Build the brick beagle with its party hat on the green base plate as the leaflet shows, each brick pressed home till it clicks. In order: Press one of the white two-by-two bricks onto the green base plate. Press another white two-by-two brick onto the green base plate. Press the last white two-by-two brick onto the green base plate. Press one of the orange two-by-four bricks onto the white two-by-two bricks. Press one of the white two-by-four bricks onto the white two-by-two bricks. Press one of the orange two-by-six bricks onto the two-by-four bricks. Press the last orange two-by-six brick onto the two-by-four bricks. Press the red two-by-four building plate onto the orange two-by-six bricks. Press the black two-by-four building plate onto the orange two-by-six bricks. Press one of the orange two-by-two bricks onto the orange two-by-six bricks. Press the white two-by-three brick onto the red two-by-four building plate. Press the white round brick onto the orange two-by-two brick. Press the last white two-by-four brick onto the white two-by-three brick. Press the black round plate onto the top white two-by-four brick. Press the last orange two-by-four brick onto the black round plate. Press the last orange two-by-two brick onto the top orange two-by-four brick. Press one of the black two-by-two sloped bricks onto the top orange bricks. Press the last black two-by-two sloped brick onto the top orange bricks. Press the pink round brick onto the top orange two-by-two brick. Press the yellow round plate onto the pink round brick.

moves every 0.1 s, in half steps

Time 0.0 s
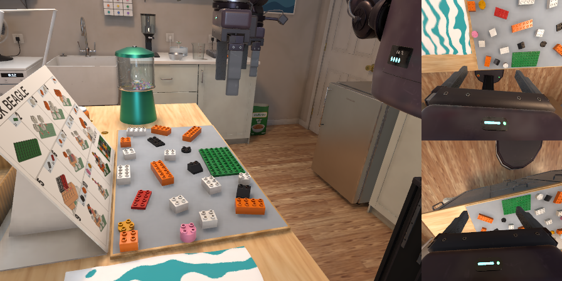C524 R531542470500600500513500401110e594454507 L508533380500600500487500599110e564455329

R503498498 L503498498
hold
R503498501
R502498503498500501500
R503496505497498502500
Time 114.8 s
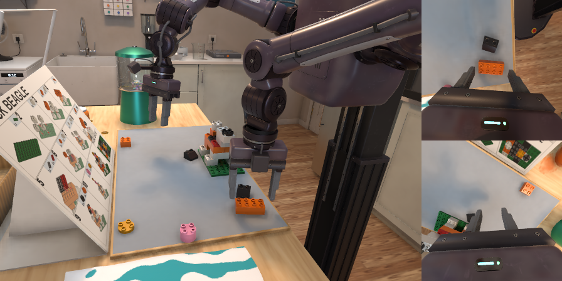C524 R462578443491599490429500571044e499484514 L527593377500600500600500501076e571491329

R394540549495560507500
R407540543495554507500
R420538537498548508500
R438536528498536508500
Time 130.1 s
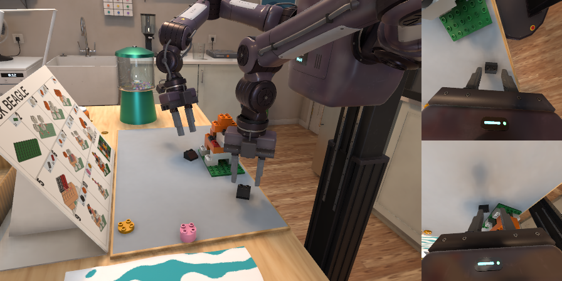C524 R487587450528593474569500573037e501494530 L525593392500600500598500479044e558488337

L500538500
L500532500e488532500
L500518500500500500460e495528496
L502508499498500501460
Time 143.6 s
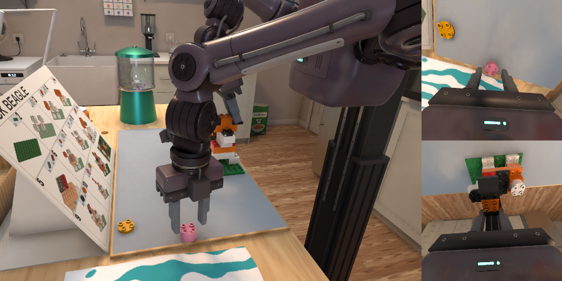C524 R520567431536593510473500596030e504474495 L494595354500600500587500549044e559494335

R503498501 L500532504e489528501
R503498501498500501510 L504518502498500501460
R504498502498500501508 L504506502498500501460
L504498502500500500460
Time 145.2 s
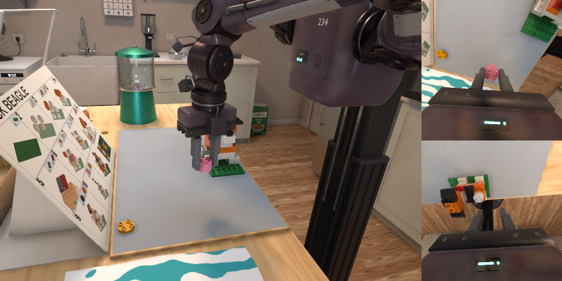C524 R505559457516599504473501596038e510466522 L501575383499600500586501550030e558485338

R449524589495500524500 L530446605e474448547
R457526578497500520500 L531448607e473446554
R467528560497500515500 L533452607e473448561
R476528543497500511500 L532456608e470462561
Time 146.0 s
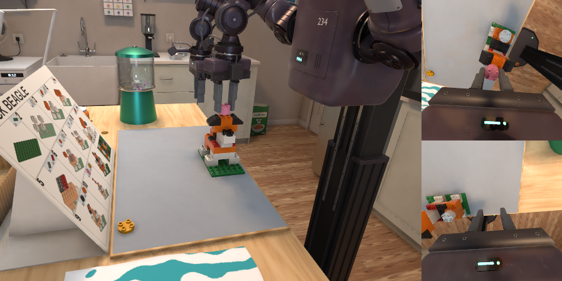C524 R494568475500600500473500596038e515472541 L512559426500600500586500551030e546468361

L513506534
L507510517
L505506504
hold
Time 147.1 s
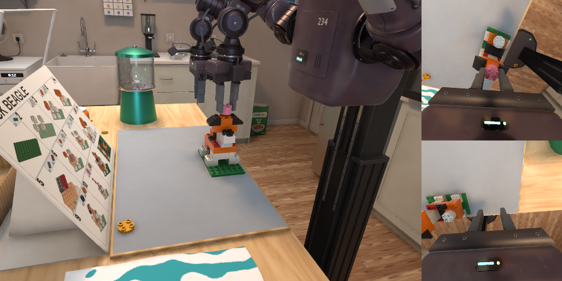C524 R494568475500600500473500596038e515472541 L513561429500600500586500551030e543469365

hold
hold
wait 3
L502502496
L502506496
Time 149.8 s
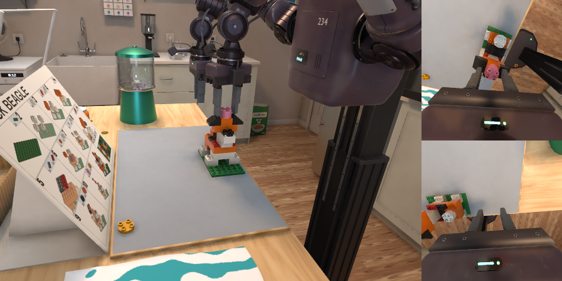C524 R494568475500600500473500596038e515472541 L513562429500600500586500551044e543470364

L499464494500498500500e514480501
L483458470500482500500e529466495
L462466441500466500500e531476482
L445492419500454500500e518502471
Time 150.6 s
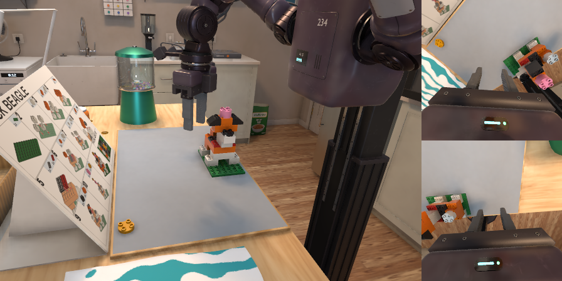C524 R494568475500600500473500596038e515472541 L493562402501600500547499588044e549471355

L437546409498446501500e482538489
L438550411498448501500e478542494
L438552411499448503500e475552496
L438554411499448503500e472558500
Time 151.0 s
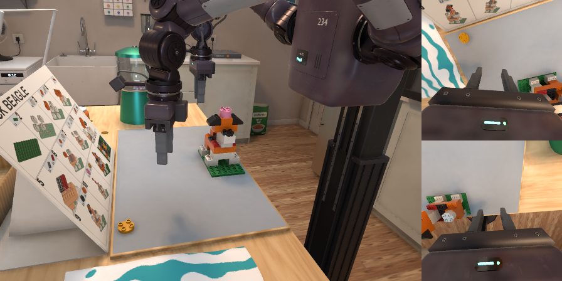C524 R494568475500600500473500596038e515472541 L477574379500600500503500600044e545480353

L440558415500450500500e466560513
L446556425500456500500e464554522
L455554436499462503500
L465548451499470503500
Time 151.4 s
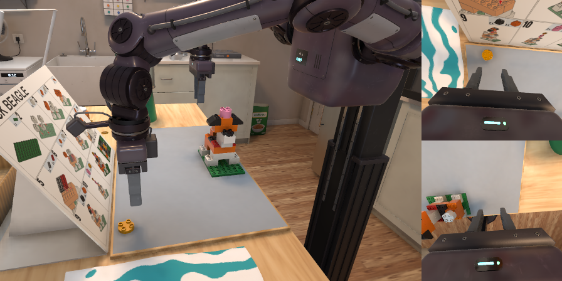C524 R494568475500600500473500596038e515472541 L467586364501600501474500596044e538492356

L477542467498478501500
L486530483498488501500
L494520494
L500508500499498503500
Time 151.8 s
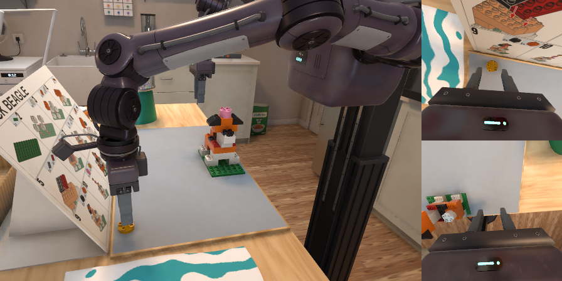C524 R494568475500600500473500596038e515472541 L463593359500600500464500593044e535499359

hold
L504498500500500500500
hold
hold
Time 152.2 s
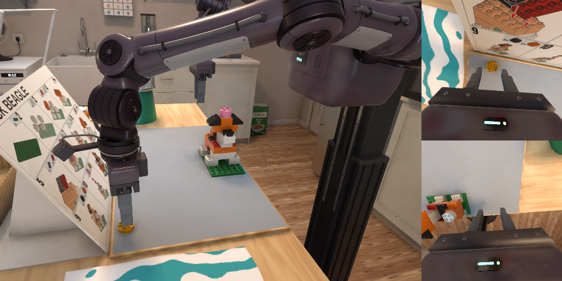C524 R494568475500600500473500596038e515472541 L463593359500600500463500593044e535499359

hold
hold
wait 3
L503518501
L501536502500502500500
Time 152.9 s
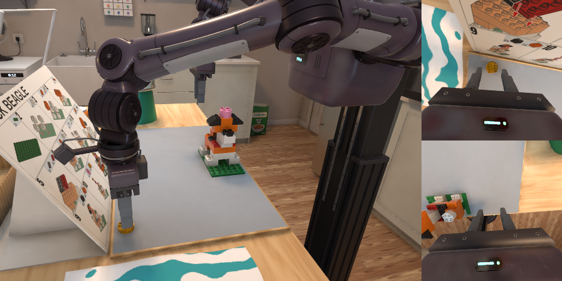C524 R494568475500600500473500596038e515472541 L463596359500600500463500593044e534500359

L504536502
L503524501
L504514500
L505506502501500502460
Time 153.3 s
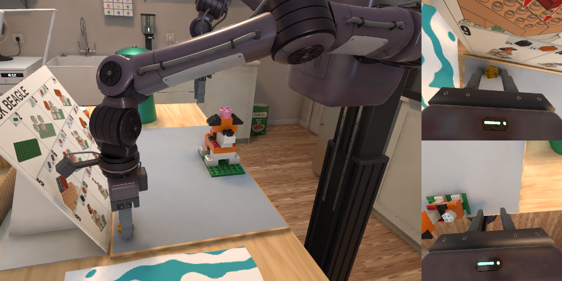C524 R494568475500600500473500596038e515472541 L462601359500600500464500593044e533504360

L504500502501500502460
L503498501500500500460
hold
L504500500500500500464
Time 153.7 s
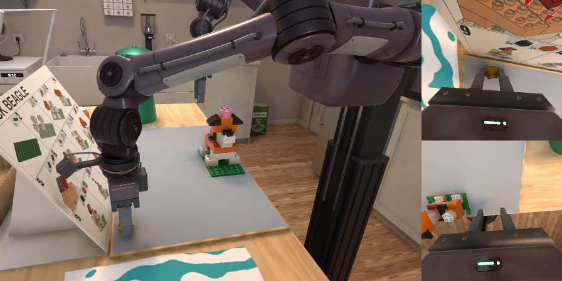C524 R494568475500600500473500596038e515472541 L462601359500600500464500593031e533504360

hold
L505496502
L508480507500504500500
L512462514500510500500
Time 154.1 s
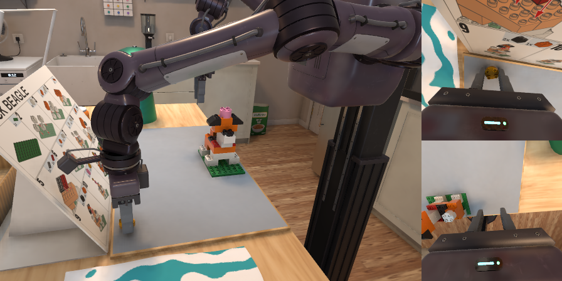C524 R494568475500600500473500596038e515472541 L463599360500600500466500594031e534503359

L529442534500526500500
L545428555500544500500
L556424570500556500500
L562428577499562498500
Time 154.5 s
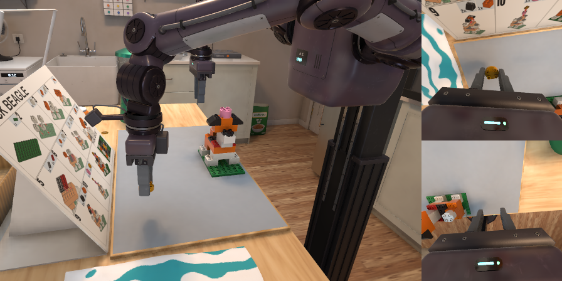C524 R494568475500600500473500596038e515472541 L472584373499600500501500600031e540491353

L563434582499564498500
L564440584501566497500
L565444585502568499500
L566444587502570499500
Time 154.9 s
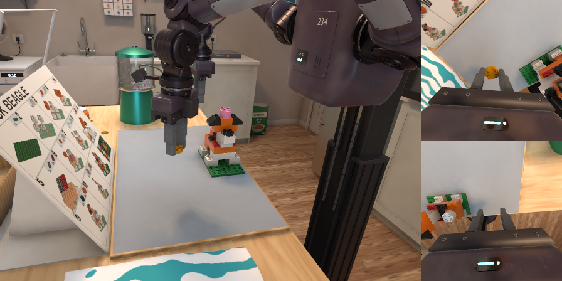C524 R494568475500600500473500596038e515472541 L486571391499600500550501587031e546481352

L568446588501570497500e507458521
L569450589499570498500e504458528
L567456590500570500500e503462530
L567460589502570499500e500466532
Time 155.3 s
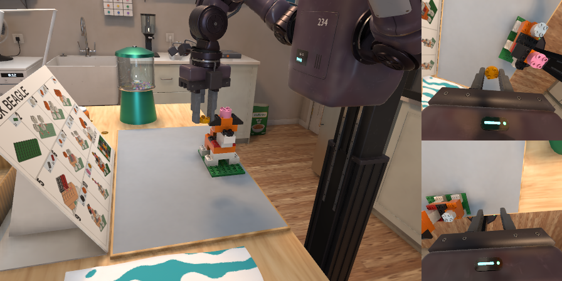C524 R494568475500600500473500596038e515472541 L500560411499600500587501549031e548471356

L564466584501566497500e496470534
L556474574500560500500e495476535
L546488561500548500500e492486530
L538498547502538499500e492492526
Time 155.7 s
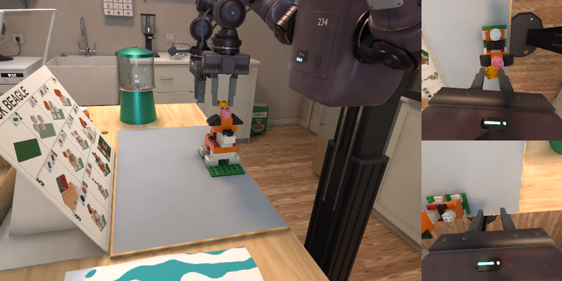C524 R494568475500600500473500596038e515472541 L511556427500600499600500509031e547466363

L523506528502524499500
L511510512500510500500
L506508503
hold
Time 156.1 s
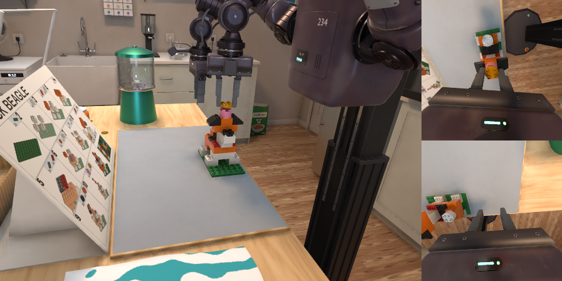C524 R494568475500600500473500596038e515472541 L513558429500600500600500501031e546465366

L503498498502500499500
L503498498
hold
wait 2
L501500497
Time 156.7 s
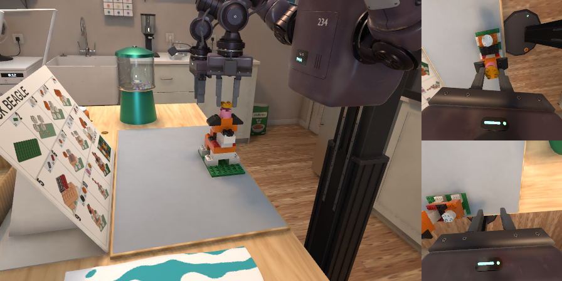C524 R494568475500600500473500596038e515472541 L513558429500600500600500501031e546465366

hold
hold
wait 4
L503504498
L503508498
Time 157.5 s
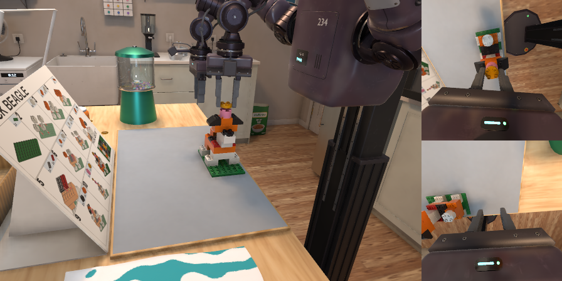C524 R494568475500600500473500596038e515472541 L513558429500600500600500501031e546466365

L503506498
L503504498
L504504500
L504506500
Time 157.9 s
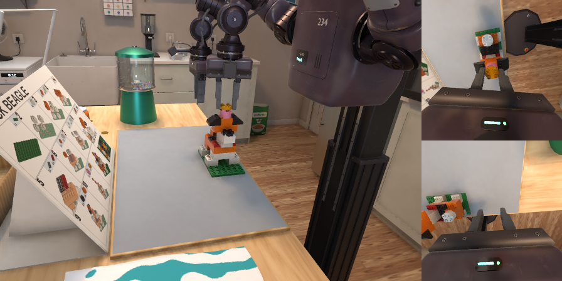C524 R494568475500600500473500596038e515472541 L513559429500600500600500501031e545466365

L503508498
L503512498
L503512498500500500500
hold
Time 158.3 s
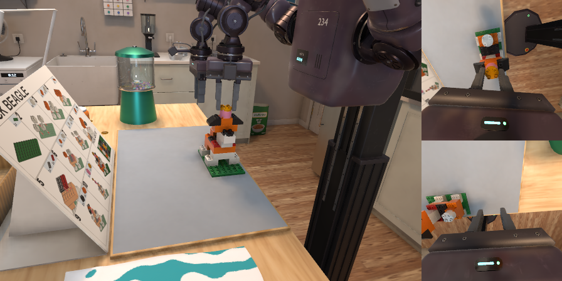C524 R494568475500600500473500596038e515472541 L513560429500600500600500501031e545467365

hold
L503502498
L503500498500500500513
L503498498
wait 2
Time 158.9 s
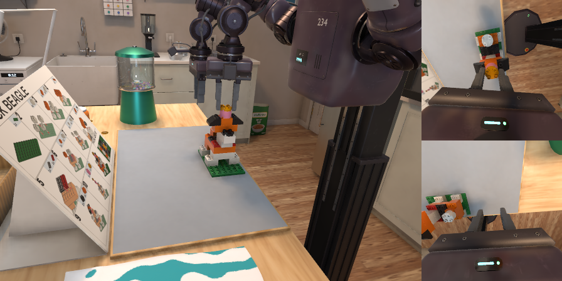C524 R494568475500600500473500596038e515472541 L513560429500600500600500501031e545467365

hold
hold
L502496499
L502484499
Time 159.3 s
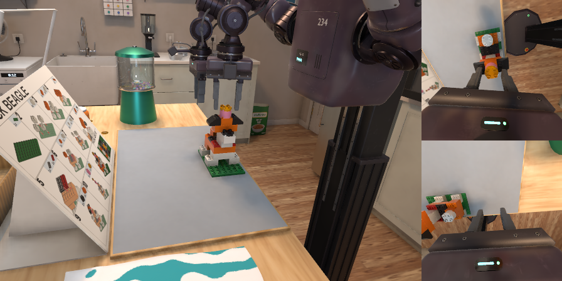C524 R494568475500600500473500596038e515472541 L513559429500600500600500501044e545467365

L502472499
L504478500
hold
hold
L502500499500500500460
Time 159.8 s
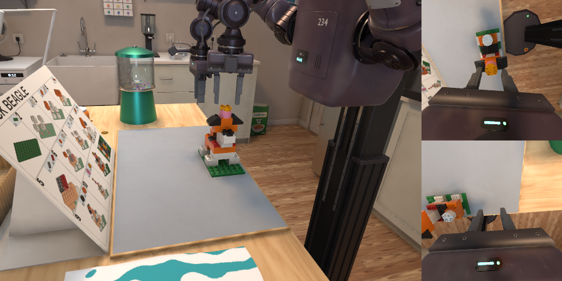C524 R494568475500600500473500596038e515472541 L513556429500600500600500501044e547465365

L502500499500500500460
L503500498500500500460
L503498498
L503498498500500500467
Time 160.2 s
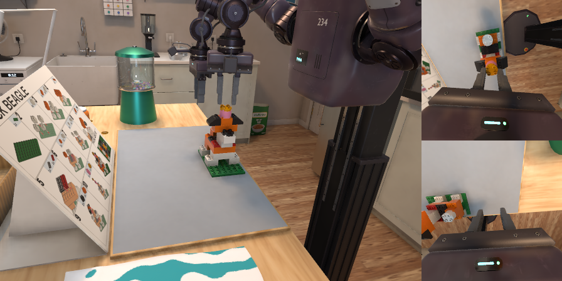C524 R494568475500600500473500596038e515472541 L513556429500600500600500501018e546465365

hold
hold
hold
L502500499
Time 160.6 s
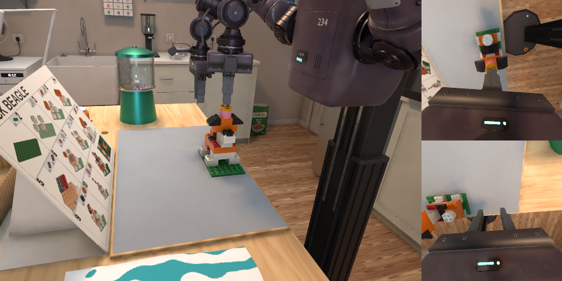C524 R494568475500600500473500596038e515472541 L513556429500600500600500501000e547465365

L502504499
L503508498
L503510498
L503510498
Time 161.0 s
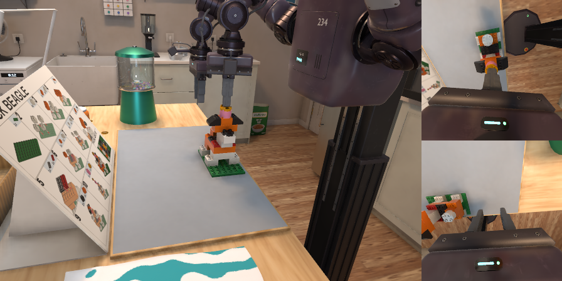C524 R494568475500600500473500596038e515472541 L513557429500600500600500501000e546466365

L503510498
L503512498
hold
hold
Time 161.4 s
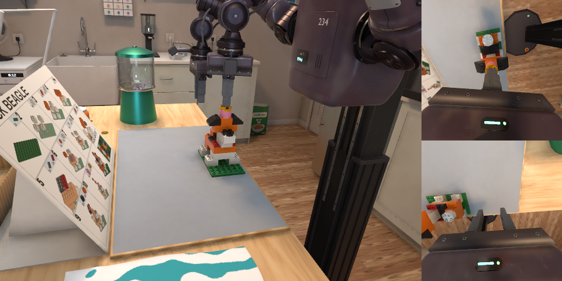C524 R494568475500600500473500596038e515472541 L513557429500600500600500501000e546466365

L505494485500500500500
L507476468500500500538
L511468434e544486452
R505496497 L516472403e564486434
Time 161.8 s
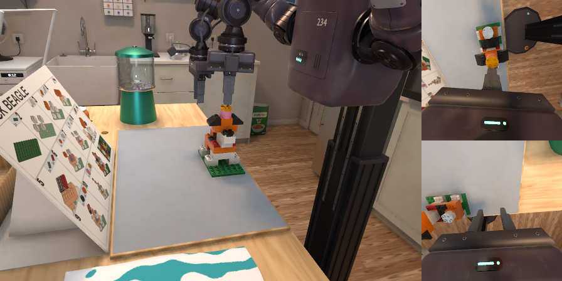C524 R494568475500600500473500596038e515472541 L513554422500600500600500501000e551464359

L522484384e577486433
L521496382e577496438
L516504394e562512444
L513510405e551520453
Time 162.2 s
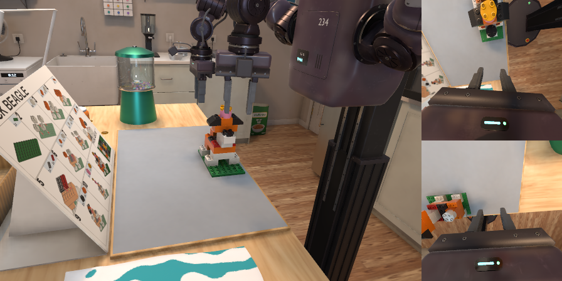C524 R494568474500600500473500596038e515472541 L518552397500600501600500501038e568464344

L510516425
L509518447
L507518468
L505514485
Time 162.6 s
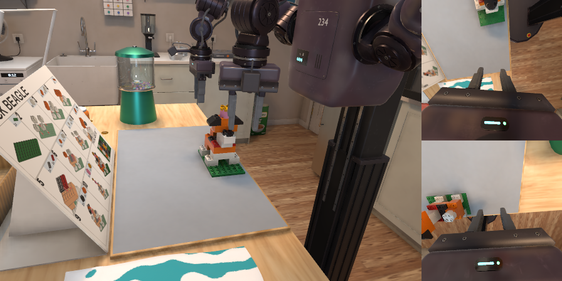C524 R494568474500600500473500596038e515472541 L519556384500600501600500501038e575468337

L502508495
hold
hold
hold
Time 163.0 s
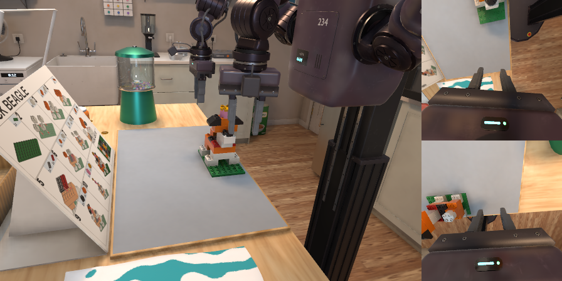C524 R494568475500600500473500596038e515472541 L519557383500600500600500501038e575469337

hold
hold
L504498502
L502498503
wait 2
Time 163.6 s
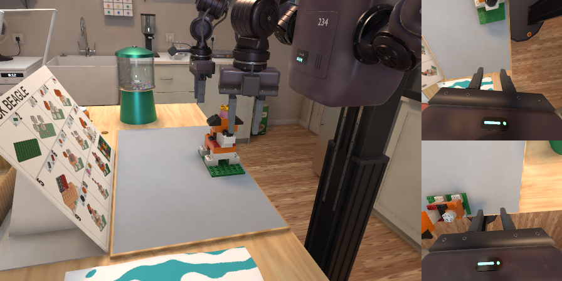C524 R494568475500600500473500596038e515472541 L519557384500600500600500501038e575469337

hold
hold
hold
hold
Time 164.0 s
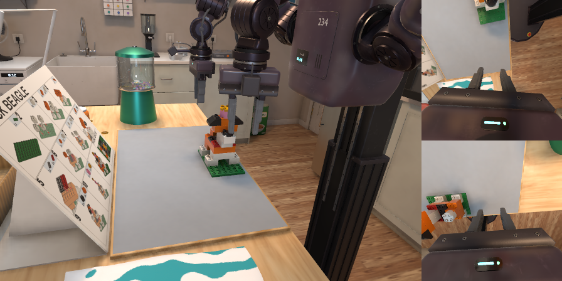C524 R494568475500600500473500596038e515472541 L519557384500600500600500501038e575469337

hold
hold
hold
hold
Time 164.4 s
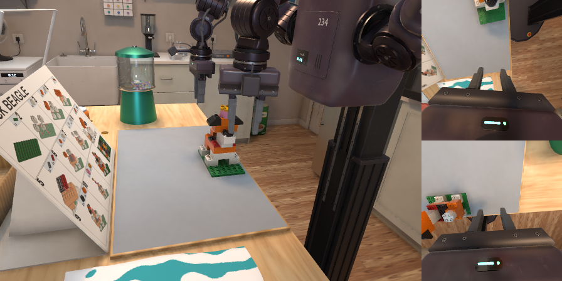C524 R494568475500600500473500596038e515472541 L519557384500600500600500501038e575469337

done
